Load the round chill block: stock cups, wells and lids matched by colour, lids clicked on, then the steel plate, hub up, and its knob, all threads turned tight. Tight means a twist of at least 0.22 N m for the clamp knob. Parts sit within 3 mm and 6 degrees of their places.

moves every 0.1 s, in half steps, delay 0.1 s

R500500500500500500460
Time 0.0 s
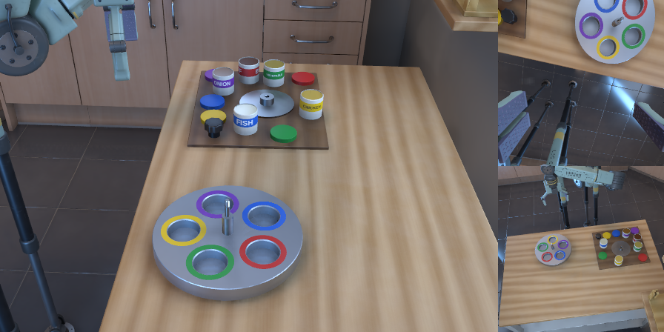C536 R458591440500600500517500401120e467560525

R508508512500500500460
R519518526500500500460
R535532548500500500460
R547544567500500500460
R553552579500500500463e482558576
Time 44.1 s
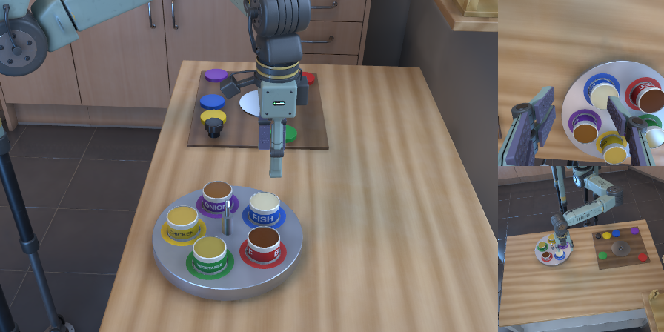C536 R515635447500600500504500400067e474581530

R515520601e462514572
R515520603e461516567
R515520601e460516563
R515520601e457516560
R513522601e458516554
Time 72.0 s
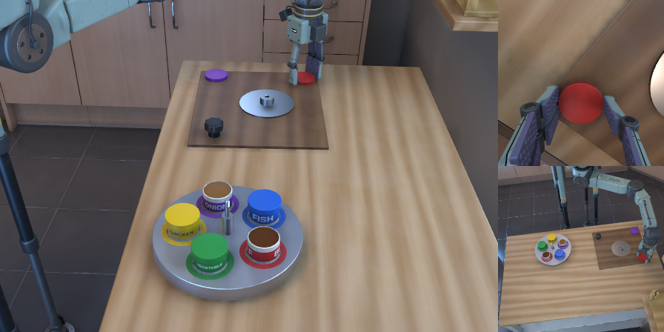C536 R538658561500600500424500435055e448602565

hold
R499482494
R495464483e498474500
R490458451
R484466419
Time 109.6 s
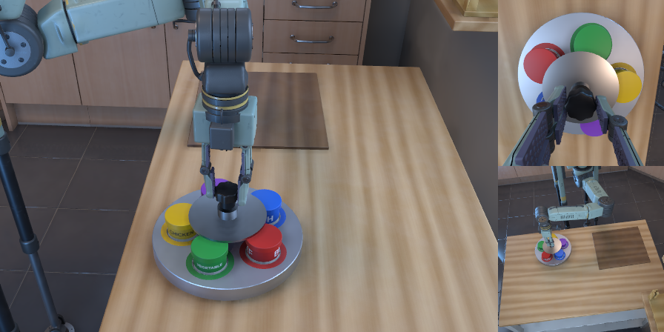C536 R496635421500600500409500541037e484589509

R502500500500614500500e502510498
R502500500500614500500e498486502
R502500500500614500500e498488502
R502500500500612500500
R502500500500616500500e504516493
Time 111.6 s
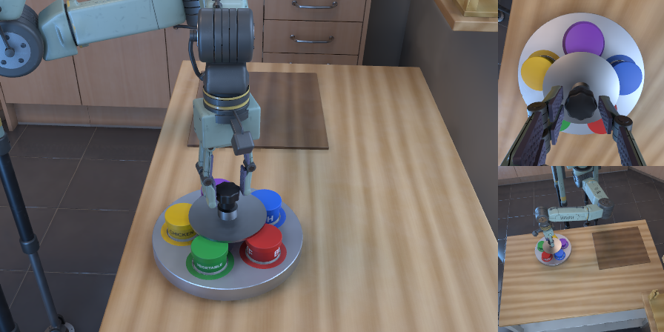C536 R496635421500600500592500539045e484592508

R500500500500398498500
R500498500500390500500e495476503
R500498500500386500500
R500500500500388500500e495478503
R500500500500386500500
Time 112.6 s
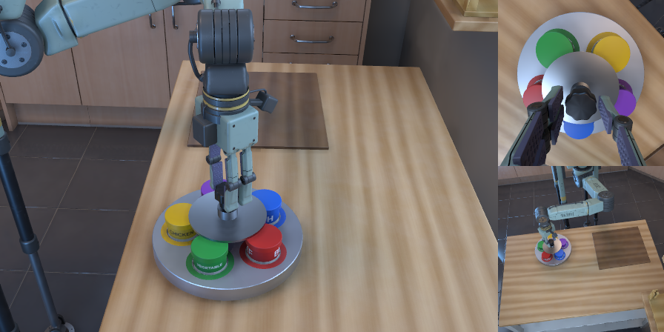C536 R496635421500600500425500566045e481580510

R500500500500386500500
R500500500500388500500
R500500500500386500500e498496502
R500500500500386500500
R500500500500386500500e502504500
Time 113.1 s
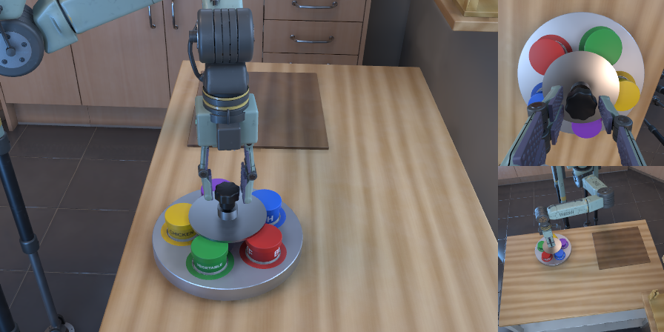C536 R496635421500600500405500467045e480576510

R500500500500388500500
R500500500500386500500
R500500500500386500500e502508500
R500498500500388500500
R500500500500386500500
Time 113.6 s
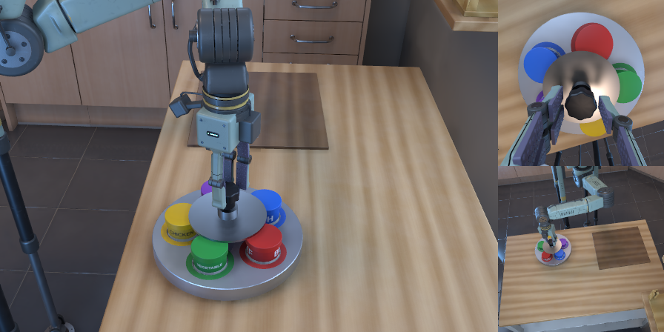C536 R496635421500600500481500402045e480577510

R500500500500388500500e500500500
R500500500500388500500
R500500500500412500487
R500500500500452500500
hold
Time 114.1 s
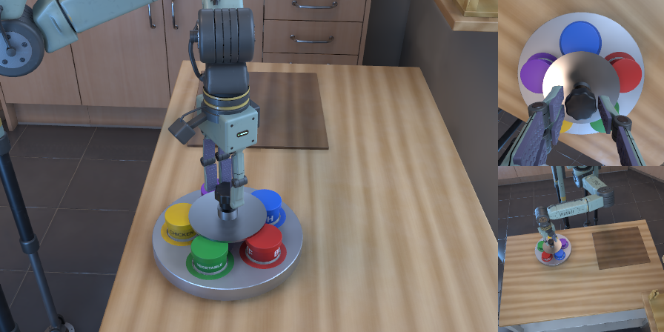C536 R496635421500600500559500419038e480575510

R500500500500500500500
R500500500500530500500
R500500500500572500500e508522502
R500500500500602500500
R500500500500612500500e508526500
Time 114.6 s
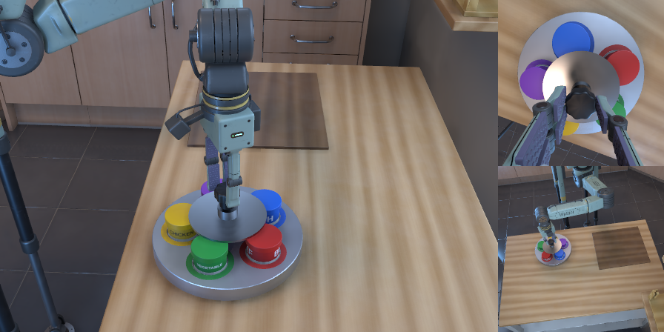C536 R496635421500600500520500402037e481579510

R502500500500614500500
R502500500500614500500e508528500
R502500500500614500500
R500500500500614500500e506524499
R500500500500614500500
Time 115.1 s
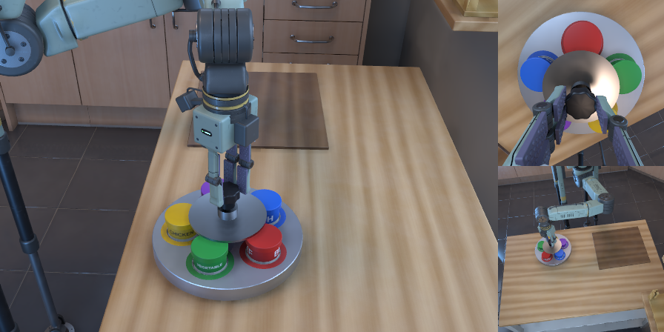C536 R496635421500600500425500434037e483586509

R500502500500612500500e504520499
R502502500500612500500
R500502500500614500500e504520501
R500502498500612500500e500502500
R500502498500614500500e498488502
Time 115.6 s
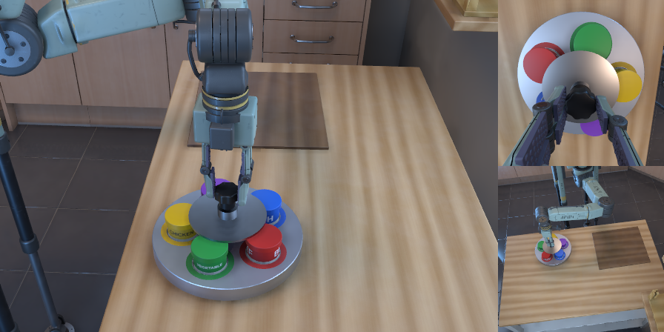C536 R496635421500600500405500532037e484590509

R500502500500612500500e500498502
R500502500500614500500e502510502
R500502500500612500500e502514500
R500502498500614500500e498490502
R500502498500614500500e498488502
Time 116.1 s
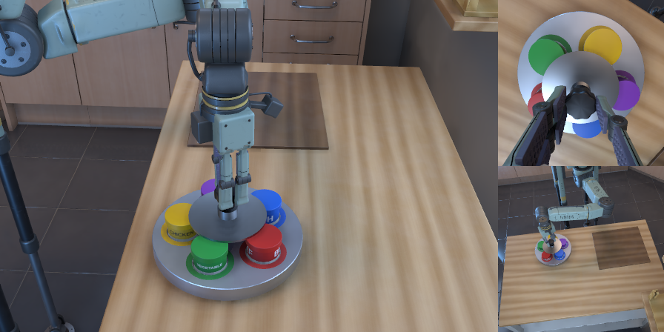C536 R496635421500600500490500600037e484590509

R500502500500612500500
R500502500500612500500e503516495
R500502500500612500500e498492500
R500502500500612500500e498486502
R500502500500614500500
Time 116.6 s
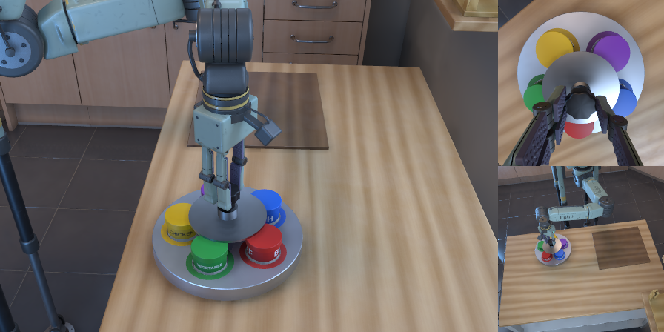C536 R496635421500600500574500568037e484590509

R500502500500590500500e503510497
R500502500502544500500
hold
R500502500500502500500
hold
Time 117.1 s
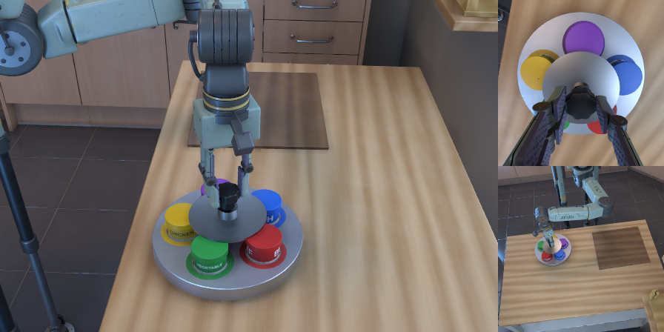C536 R496635421500600500595500532037e484591509

hold
R500502500500498500510
R500502500500498500508
hold
hold
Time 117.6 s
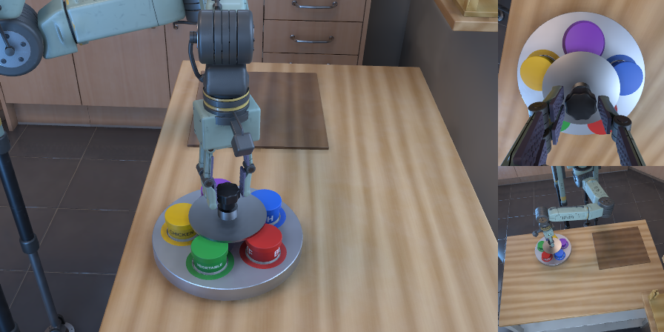C536 R496635421500600500595500532045e484591509

R500498500500476500500
R500498500500432500500e498488502
R500500500500398500500
R500500500500388500500e495478503
R500500500500386500500
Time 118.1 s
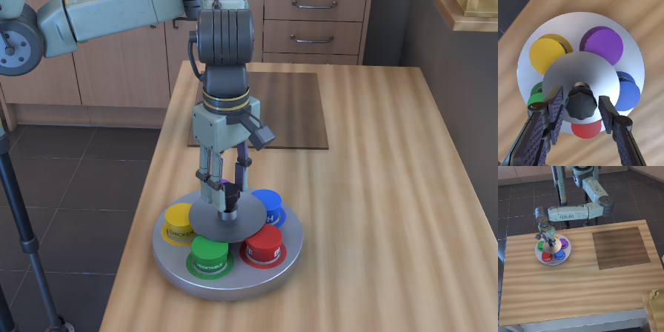C536 R496635421500600500548500588045e484588509

R500498500500386500500e493474503
R500500500500388500500e491470502
R500500502500384500500
R500500502500386500500e493476503
R500500500500386500500e491470502
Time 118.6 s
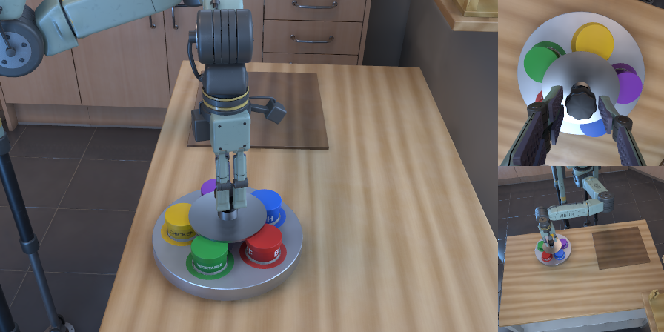C536 R496635421500600500458500591045e482582510

R500500500500386500500
R500500500500386500500e490470500
R500498500500388500500e496488499
R500498500500386500500
R500500500500386500500
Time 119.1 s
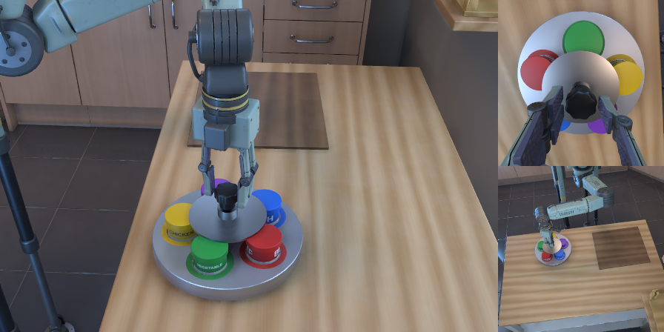C536 R496635421500600500400500509045e480576510

R500500500500386500500e502506500
R500500500500386500500
R500502500500386500500e500500500
R500500500500388500500e502504500
R500498500500386500500
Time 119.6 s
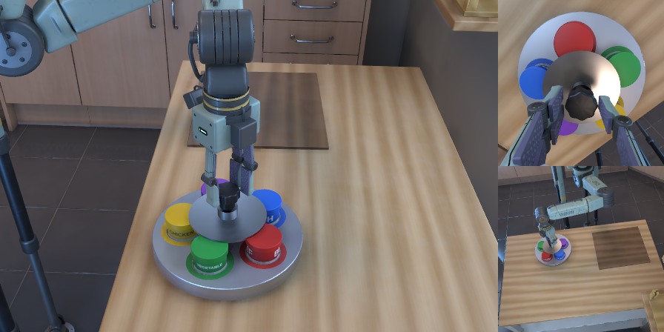C536 R496635421500600500442500418045e480576510

R500500500500386500500e502506500
R500500500500386500500
R500500498500386500500
R500500500500386500500e502506500
R500500500500388498500
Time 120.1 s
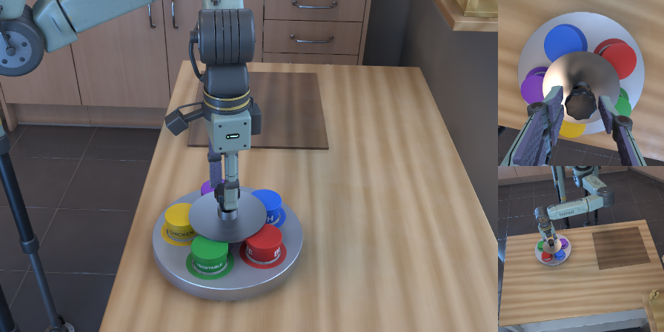C536 R496635421500600500541500409045e480576510

R500502500500386500500
R500500500500410500487
R500498500500452500500
hold
R500500500500500500500
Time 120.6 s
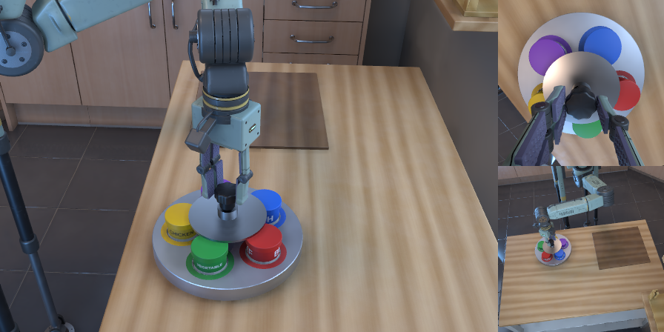C536 R496635421500600500587500450037e480574510

R500500500500528500500e500502502
R500502500500572500500
R500502500500604500500e510528502
R500502500500614500500
R500502500500614500500e508526502
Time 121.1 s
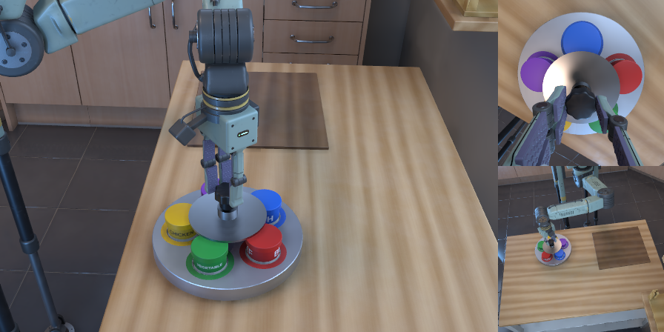C536 R496635421500600500538500408037e481579510

R500502500500612500500
R500502500500612500500
R500502500500614500500e508530500
R500502500500614500500
R500502500500614500500e504520499
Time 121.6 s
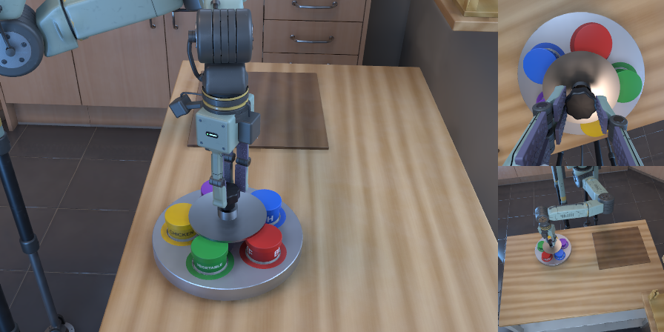C536 R496635421500600500440500420037e483587509

R500502500500614500500
R500502500500612500500e505520497
R500502500500614500500
R500502500500612500500e500502498
R500502500500614500500e498488502
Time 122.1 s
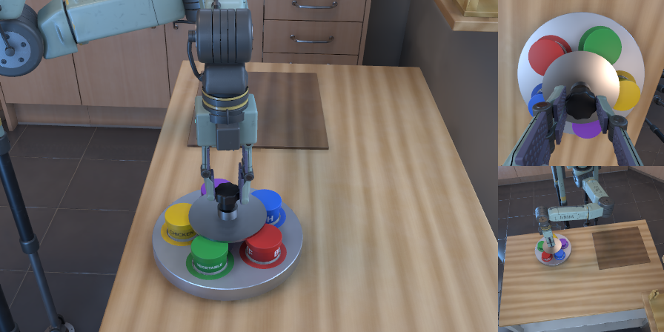C536 R496635421500600500401500512037e484591509

R500502500500612500500e500496500
R500502500500614500500
R500502500500614500500e503514497
R500502500500614500500e496484499
R500502500500612500500e498488502
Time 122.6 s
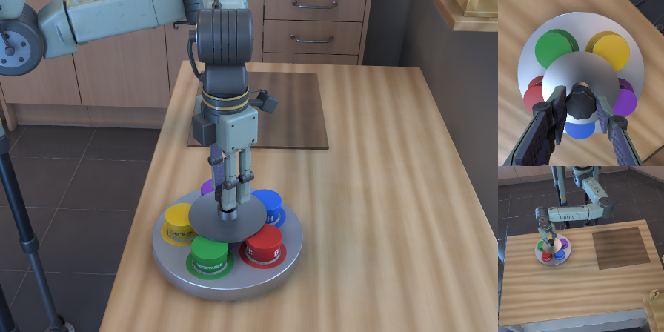C536 R496635421500600500460500592037e484590509

R500502500500614500500
R500502500500612500500e504520499
R500502500500612500500e498490500
R500502500500614500500e496480501
R500502500500590500500
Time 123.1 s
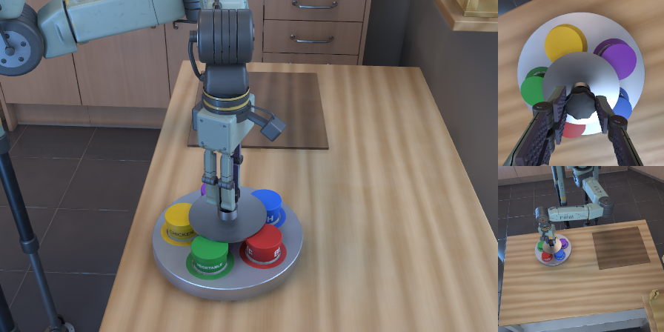C536 R496635421500600500559500581037e484589509

R500502500500544500500
hold
hold
R500502500500500500510
R500502500500500500508
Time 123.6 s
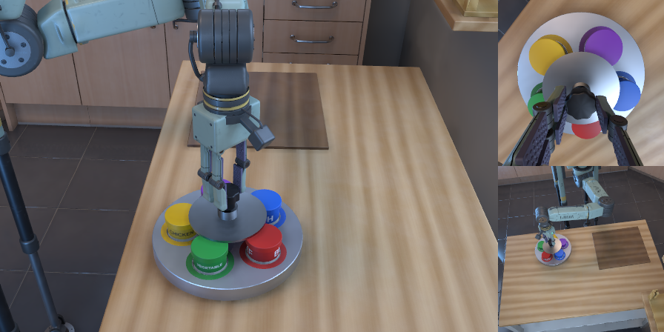C536 R496635421500600500574500568038e484590509

hold
hold
R500498500500492500500
R500500500500456500500
R500500500500418500500e496480501
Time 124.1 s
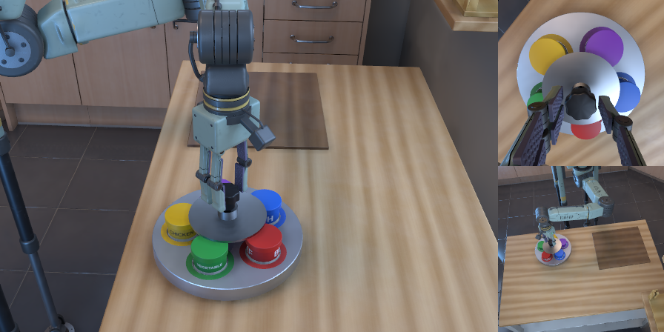C536 R496635421500600500564500577045e484590509

R500500500500402500500
R500498500500396500500e495478503
R500500500500396500500
R500500500500396500500e494474501
R500500500500398500500
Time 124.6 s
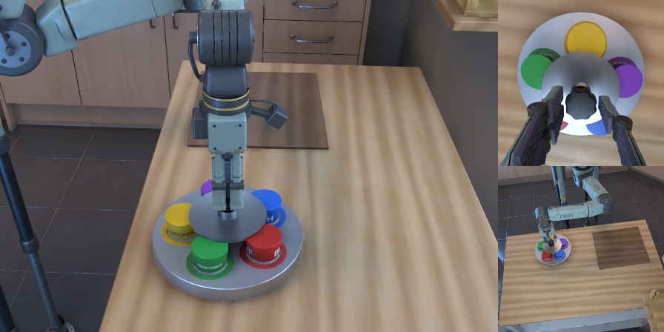C536 R496636421500600500476500597045e483584510

R500498500500394500500e492472500
R500498500500396500500
R500500500500398500500e492472500
R500500500500398500500
R500500500500394500500
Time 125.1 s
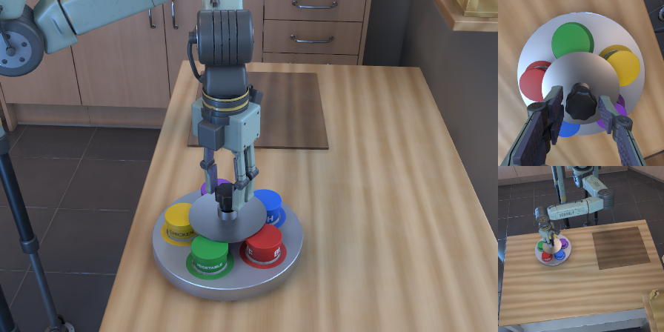C536 R496635421500600500407500536045e481577510

R500500500500396500500e500500500
R500500500500396500500
R500500500500396500500e500502500
R500500500500396500500e502506500
R500500500500398500500
